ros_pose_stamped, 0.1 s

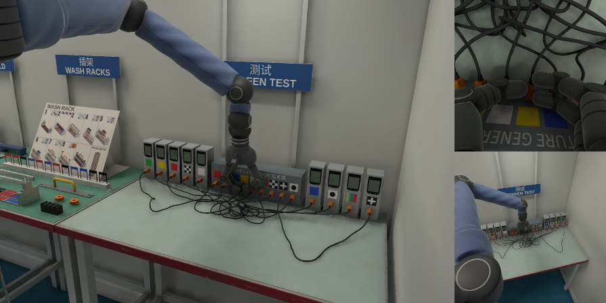R 533 -786 42, 12 -7 -99, 47 88 -1, 6, tips 0 -15 157, 15 11 160, -15 14 160. Base. Camera -601 -590 543, 95 -12 -30, -12 -99 2
pose: {position: {x: 0.5330, y: -0.7859, z: 0.0419}, orientation: {x: 0.244, y: 0.967, z: -0.021, w: 0.065}}
gripper: {position: 0.0057}
thumb: {thumb_x: 0.0000, thumb_y: -0.0153, thumb_z: 0.1574}
index: {index_x: 0.0152, index_y: 0.0114, index_z: 0.1603}
middle: {middle_x: -0.0152, middle_y: 0.0143, middle_z: 0.1598}
base: {forward: 0.0000, left: 0.0000, turn_left: 0.000}

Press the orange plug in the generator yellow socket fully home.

pose: {position: {x: 0.5335, y: -0.7861, z: 0.0389}, orientation: {x: 0.243, y: 0.968, z: -0.018, w: 0.065}}
gripper: {position: 0.0000}
thumb: {thumb_x: 0.0000, thumb_y: -0.0093, thumb_z: 0.1549}
index: {index_x: 0.0152, index_y: 0.0069, index_z: 0.1573}
middle: {middle_x: -0.0152, middle_y: 0.0083, middle_z: 0.1574}
base: {forward: 0.0002, left: -0.0001, turn_left: 0.000}
